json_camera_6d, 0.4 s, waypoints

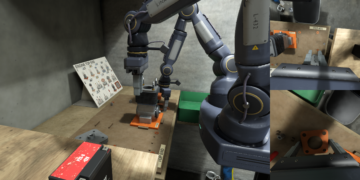R 156 92 1047, -9 94 34, 28 35 -89, 101. L 11 2 608, 1 95 31, -30 30 -90, 21. Base. Camera 1242, -1 -95 -31
{"right": {"position": [0.156, 0.092, 1.047], "rotation": [0.956, -0.016, 0.294, 0.281, 0.350, -0.894], "gripper": 0.101}, "left": {"position": [0.011, 0.002, 0.608], "rotation": [0.954, 0.082, -0.287, -0.298, 0.304, -0.905], "gripper": 0.021}, "base": [0.000, 0.000, 0.000]}

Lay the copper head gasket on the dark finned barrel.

{"right": {"position": [0.157, 0.093, 1.048], "rotation": [0.956, -0.016, 0.294, 0.281, 0.350, -0.894], "gripper": 0.095}, "left": {"position": [0.011, 0.002, 0.608], "rotation": [0.954, 0.082, -0.287, -0.298, 0.304, -0.905], "gripper": 0.021}, "base": [0.000, 0.000, 0.000]}
